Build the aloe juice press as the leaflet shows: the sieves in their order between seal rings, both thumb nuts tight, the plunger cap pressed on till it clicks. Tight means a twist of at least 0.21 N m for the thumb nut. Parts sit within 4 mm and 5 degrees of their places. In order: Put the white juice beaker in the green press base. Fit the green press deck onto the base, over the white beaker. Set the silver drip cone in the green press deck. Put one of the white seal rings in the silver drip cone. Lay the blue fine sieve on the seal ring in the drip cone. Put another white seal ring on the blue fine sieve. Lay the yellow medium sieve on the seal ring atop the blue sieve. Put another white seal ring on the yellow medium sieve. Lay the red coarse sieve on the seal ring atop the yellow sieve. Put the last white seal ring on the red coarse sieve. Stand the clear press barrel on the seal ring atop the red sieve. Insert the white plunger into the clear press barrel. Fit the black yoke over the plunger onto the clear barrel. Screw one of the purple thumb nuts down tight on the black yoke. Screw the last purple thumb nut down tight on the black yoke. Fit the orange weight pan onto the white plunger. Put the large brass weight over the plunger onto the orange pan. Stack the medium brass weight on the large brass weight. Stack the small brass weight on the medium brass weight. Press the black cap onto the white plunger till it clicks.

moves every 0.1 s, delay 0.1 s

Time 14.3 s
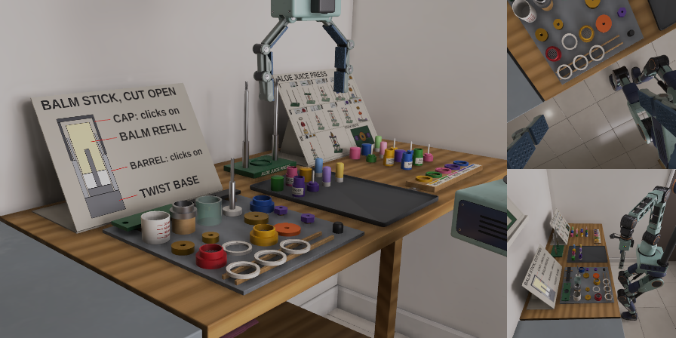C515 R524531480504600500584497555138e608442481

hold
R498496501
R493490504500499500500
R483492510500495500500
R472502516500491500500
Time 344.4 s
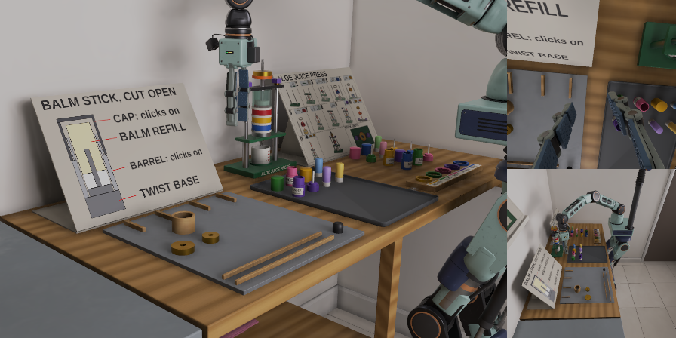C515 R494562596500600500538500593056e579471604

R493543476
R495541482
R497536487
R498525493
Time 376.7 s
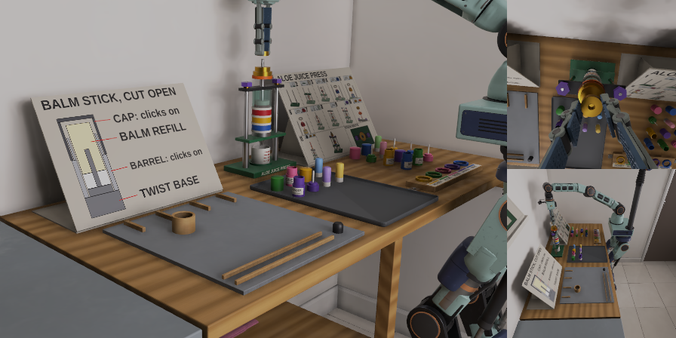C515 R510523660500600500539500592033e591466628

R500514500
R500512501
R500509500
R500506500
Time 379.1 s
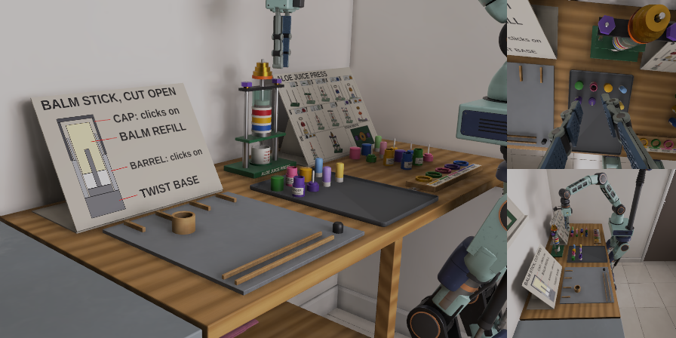C515 R523529620500600500539500592035e608439612

R514524454
R514525454
R513525455
R513525455
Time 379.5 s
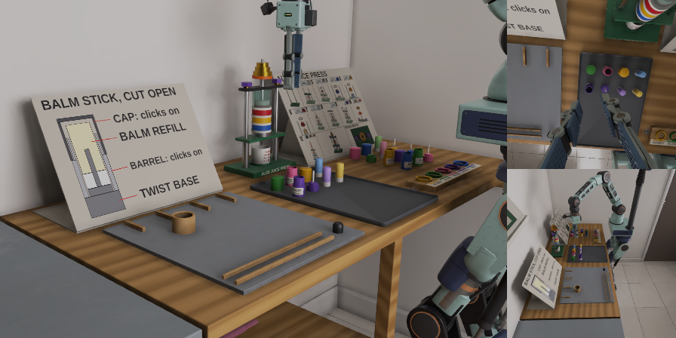C515 R529539600500600500539500592035e610436605

R514526456
R514527456
R513527457e492505488
R512528457
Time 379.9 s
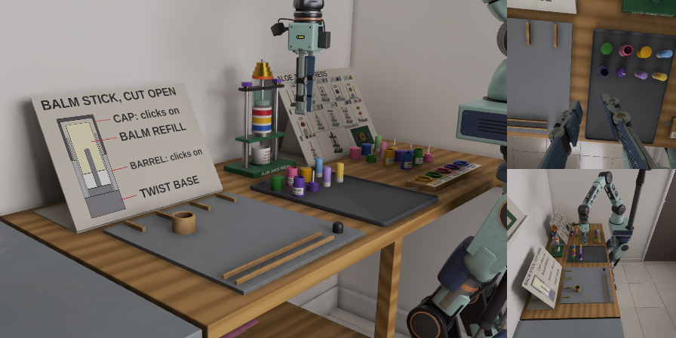C515 R535551580500600500539500592035e608437598

R512529458
R513530458
R513530458
R512530459
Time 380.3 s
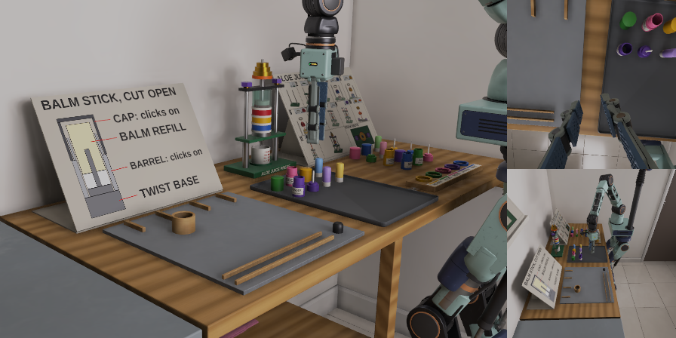C515 R540564561500600500539500592034e603440591

R512531460
R512533460
R511534462
R509533467
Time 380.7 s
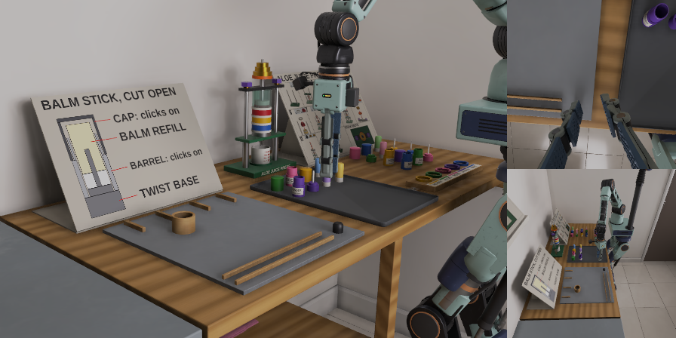C515 R546578543500600500539500592035e597447580

R507530475
R505524484
R502515493
R500507498
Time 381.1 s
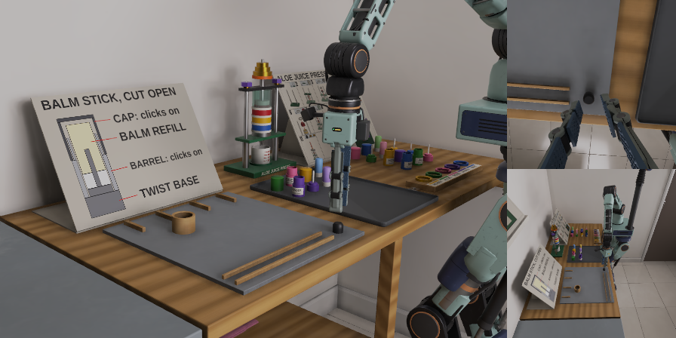C515 R549592532500600500539500592035e592455570

hold
hold
hold
R500506499
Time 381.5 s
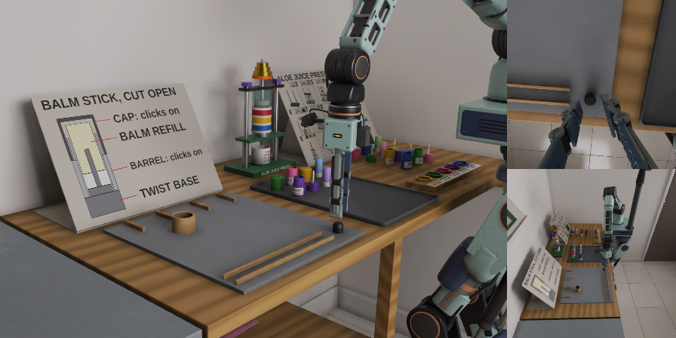C515 R549594531500600500538500592034e591456569

R500513498
R500517498
R500516499
R500513500
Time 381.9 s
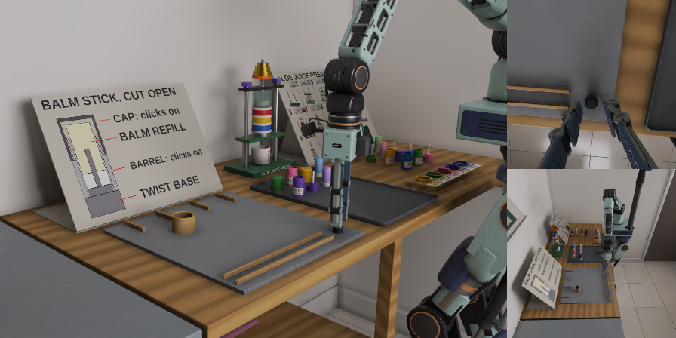C515 R549599531500600500539500592035e589459568

R500509500
R500504500
hold
R500500500500500500476
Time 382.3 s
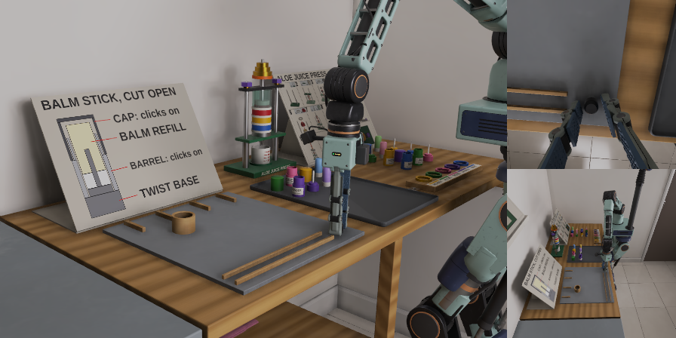C515 R549602531500600500538500592034e588462566

hold
hold
hold
hold
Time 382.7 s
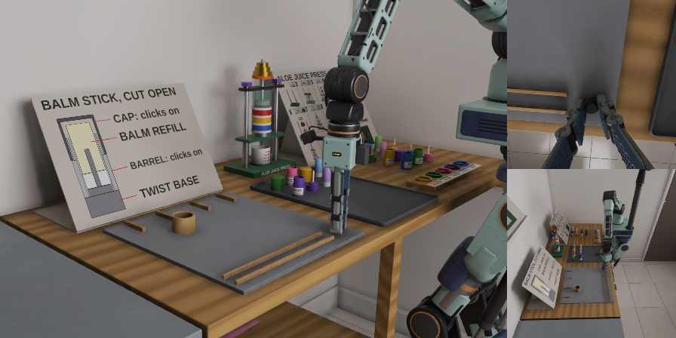C515 R549602531500600500538500592021e588462566

hold
R500498500
R500492500
R500485500
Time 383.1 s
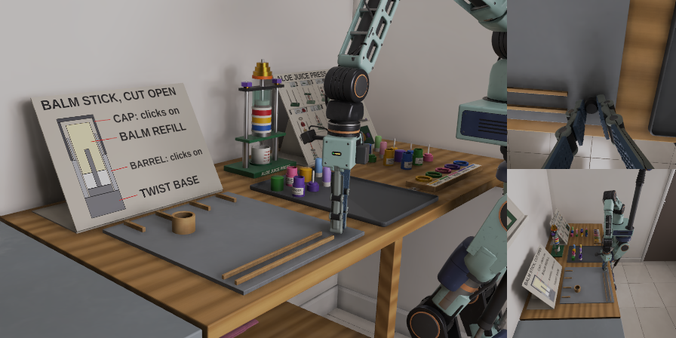C515 R549602531500600500538500592020e588462567

R500480500
R500479500
R500483500
R500489500
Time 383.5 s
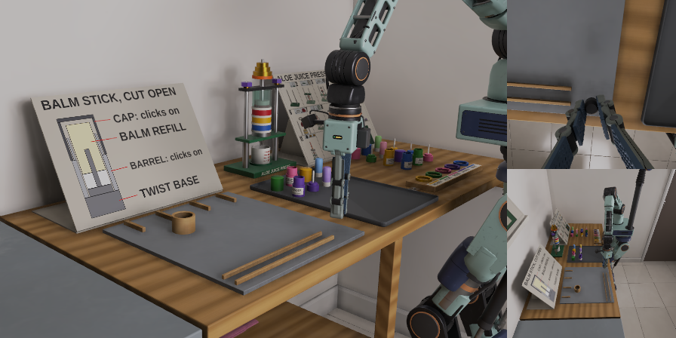C515 R549593531500600500538500592020e591457569

R500495500
R500498500
hold
R500500500
R500499501
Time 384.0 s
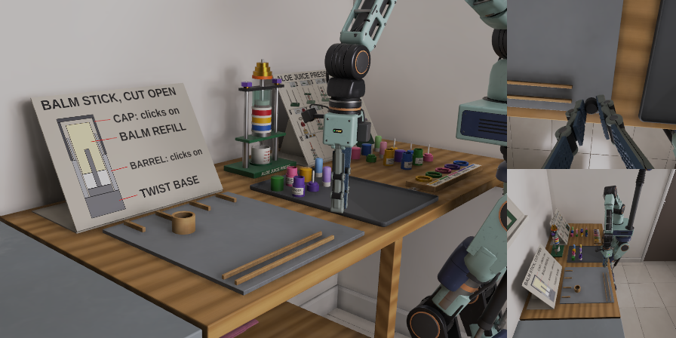C515 R549591531500600500539500592020e592455569

R499490505
R497478511e506487515
R493469522
R490465532
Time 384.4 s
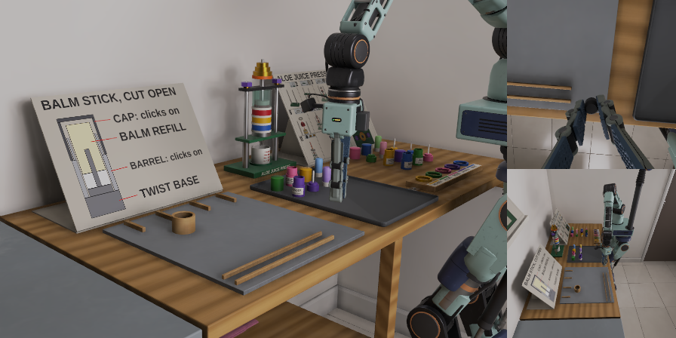C515 R548584534499600500538500592020e594452572

R489465538
R488466540
R488468541
R488468542
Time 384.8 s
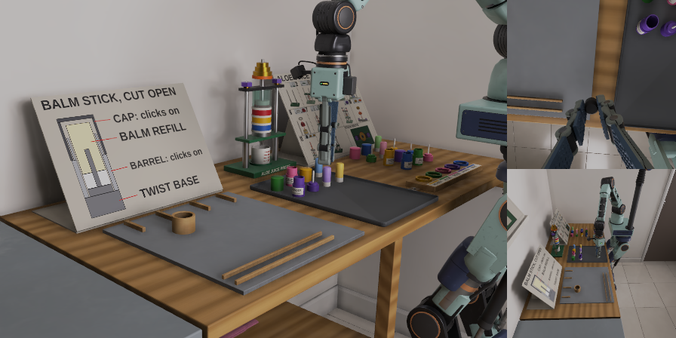C515 R543569551500600499539501592020e600443584

R488470542
R487471543
R487471543
R487472543
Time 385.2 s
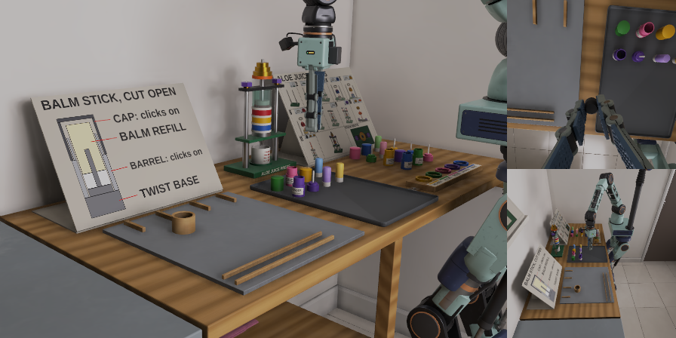C515 R537555570500600499539501592020e606438594

R487473544
R487473544
R487474544
R486474545
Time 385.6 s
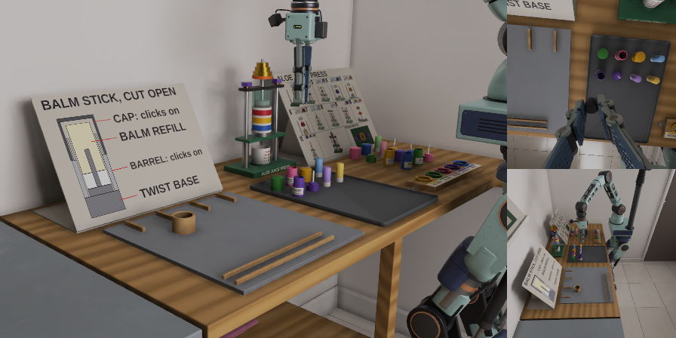C515 R532543589500600499539501592020e610436602

R486475546
R486476547
R486477546
R486477546
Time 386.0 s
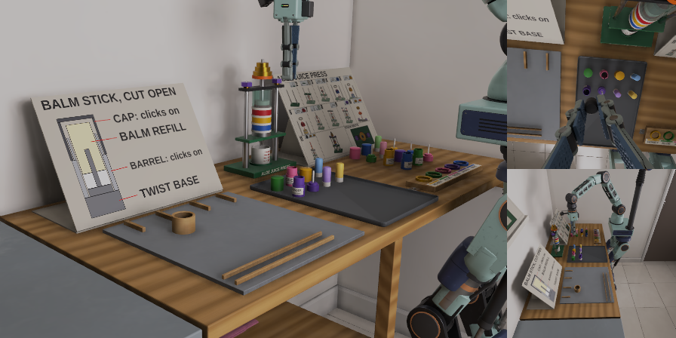C515 R526532610500600499539501592020e610437608

R486478547
R487479547
R486481548
R485483548
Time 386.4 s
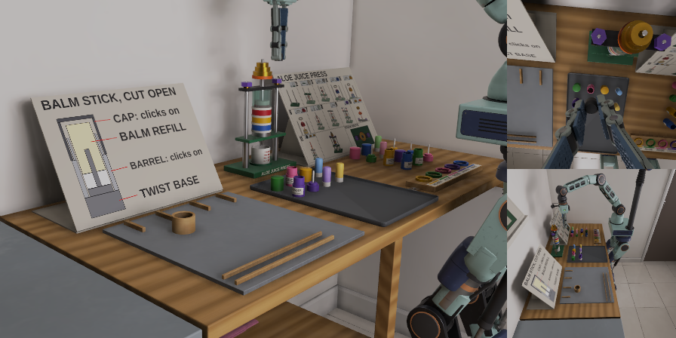C515 R520522631500600499539501592020e606442615

R485487549
R485491550
R486500545
R488508536
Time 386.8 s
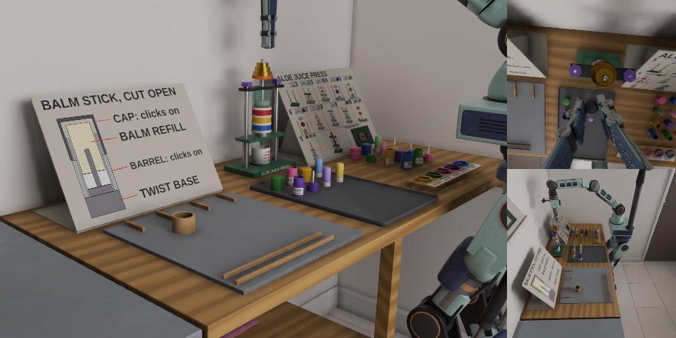C515 R513517652500600499539501592020e597454624

R493513521
R497514509
R499508502
R499503500
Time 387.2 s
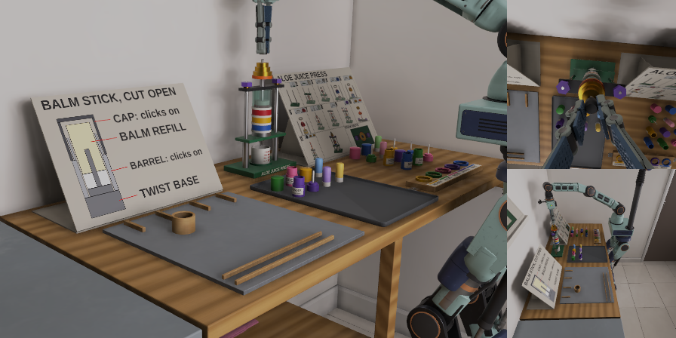C515 R511522660500600499539500592020e591465628

hold
hold
R500504500
R500508500
R500508500
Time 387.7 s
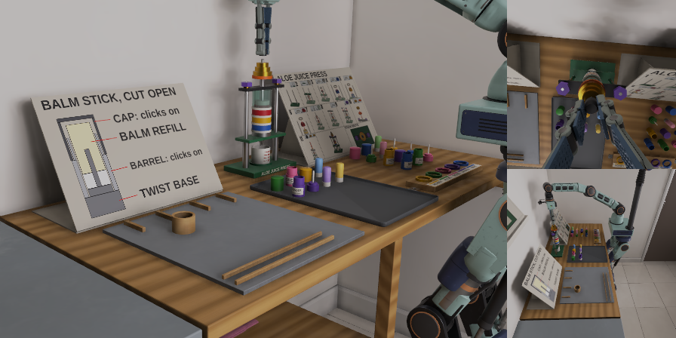C515 R511523660500600500539500592020e591465628

R500506500
R500505500
R500505500
hold
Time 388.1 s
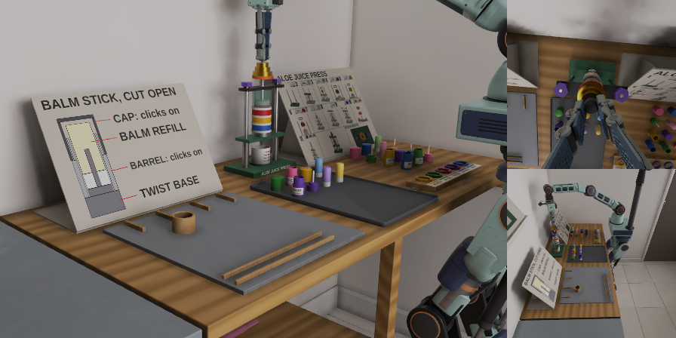C515 R511526660500600500539500592020e592464628

R500501500
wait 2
R500504500
R500507500
R500510500500500500500
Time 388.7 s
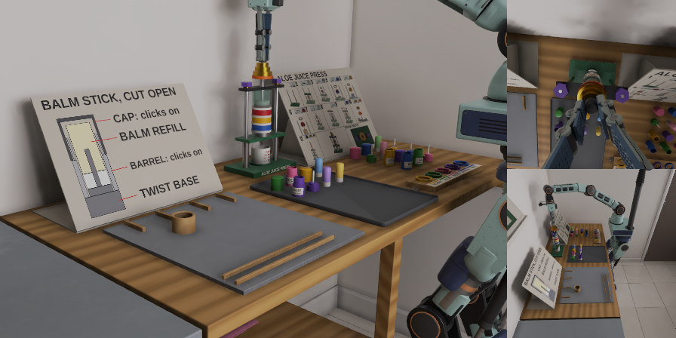C515 R511526660500600500539500592020e592464628

R499512500
hold
hold
hold
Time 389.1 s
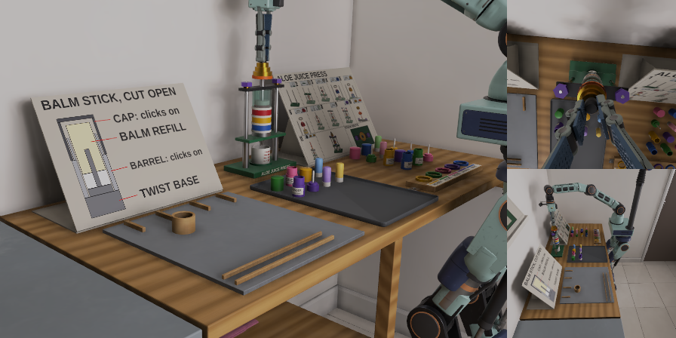C515 R511527660499600500539500592020e593463628

R500508500
R500504500
R500501500
R500498500
hold
